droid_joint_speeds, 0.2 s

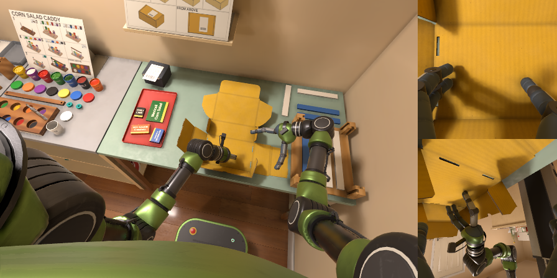R joints 11 15 74 60 -92 150, 491 -137 108, -49 60 -63, -78 -63 1, 126, tips 0 -92 135, 12 93 135, -12 93 135. L joints -20 -8 97 36 -60 85, 478 38 21, 44 0 -90, -9 -100 -4, 99, tips 0 59 145, 12 -57 147, -12 -58 146. Torso joints 755. Base. Camera 93 13 891, 45 10 -89, 21 -98 0

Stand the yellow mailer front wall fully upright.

[0.01, 0.07, 0.04, -0.03, -0.06, -0.41, 0.00, 0.000, -0.046, -0.030, 0.000, 0.032, -0.022, 0.000, 0.032, -0.022, 0.00, 0.00, 0.00, 0.00, 0.00, 0.00, 0.23, 0.000, 0.000, 0.000, 0.000, 0.000, 0.000, 0.000, 0.000, 0.000, 0.000, 0.000, 0.000, 0.00]
